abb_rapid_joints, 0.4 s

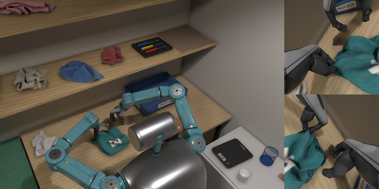R joints 131 19 -114 93 95 -57 52, 562 -37 117, -17 -5 -98, 92 36 -18, 51, tips 15 14 124, 21 80 125, 4 80 126. L joints 107 36 -89 101 74 -72 45, 568 110 83, -14 5 -99, -91 38 15, 0, tips 16 -37 125, 21 -51 126, 6 -48 125. Torso joints 199. Base. Camera -443 471 1311, 63 -43 -65, -53 -85 4
T_ROB_R: MoveAbsJ [131.0,19.1,-114.2,92.9,95.4,-57.3,52.2], vmax, fine, tool0;
T_ROB_R: g_MoveTo 50.9;
T_ROB_R: Set_thumb [14.8,14.1,123.9];
T_ROB_R: Set_index [20.9,79.8,124.9];
T_ROB_R: Set_middle [4.0,80.2,125.7];
T_ROB_L: MoveAbsJ [107.3,35.9,-88.9,100.7,74.5,-71.6,45.2], vmax, fine, tool0;
T_ROB_L: g_MoveTo 0.0;
T_ROB_L: Set_thumb [15.8,-37.3,125.0];
T_ROB_L: Set_index [21.3,-51.4,126.0];
T_ROB_L: Set_middle [5.8,-48.2,125.2];
Set_torso [199.3];
Set_base [0.0,0.0,0.0];

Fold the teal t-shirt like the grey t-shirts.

T_ROB_R: MoveAbsJ [129.5,15.7,-113.4,87.9,99.3,-61.0,50.6], vmax, fine, tool0;
T_ROB_R: g_MoveTo 51.4;
T_ROB_R: Set_thumb [14.9,13.7,123.9];
T_ROB_R: Set_index [20.9,80.0,124.9];
T_ROB_R: Set_middle [4.0,80.3,125.8];
T_ROB_L: Set_thumb [20.3,-74.6,106.4];
T_ROB_L: Set_index [18.4,-25.3,113.0];
T_ROB_L: Set_middle [4.9,-37.2,118.8];
